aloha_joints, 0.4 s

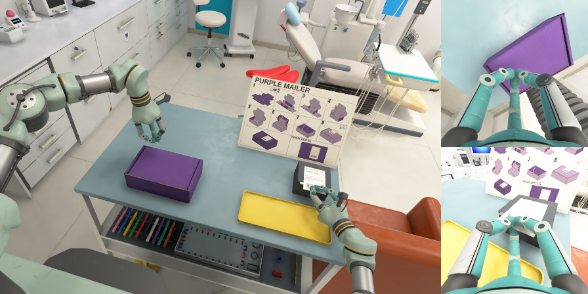R joints 43 68 -49 67 -25 40 -164, 641 -493 80, 87 48 -14, 35 -79 -50, 0, tips 0 -7 146, 5 2 146, -7 3 147. L joints 114 14 -118 58 -78 92 -82, 627 83 158, 3 -19 -98, -1 -98 19, 0, tips 0 8 147, 6 -3 147, -7 -3 147. Torso joints 323. Base. Camera -13 -258 809, 71 12 -69, 25 -97 9
[1.986, 0.240, -2.057, 1.012, -1.369, 1.604, -1.428, 0.00, 0.000, 0.008, 0.147, 0.006, -0.003, 0.147, -0.007, -0.003, 0.147, 0.756, 1.187, -0.848, 1.173, -0.438, 0.692, -2.867, 0.00, 0.000, -0.007, 0.146, 0.005, 0.002, 0.146, -0.007, 0.003, 0.147, 0.323, 0.000, 0.000, 0.000]

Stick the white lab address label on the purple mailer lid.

[1.987, 0.242, -2.057, 1.014, -1.370, 1.603, -1.427, 0.00, 0.000, 0.003, 0.144, 0.001, -0.001, 0.144, -0.002, 0.000, 0.144, 0.795, 1.242, -0.868, 1.245, -0.456, 0.658, -2.781, 0.06, 0.000, 0.008, 0.137, -0.013, -0.007, 0.133, 0.014, -0.008, 0.132, 0.323, 0.000, 0.000, 0.000]
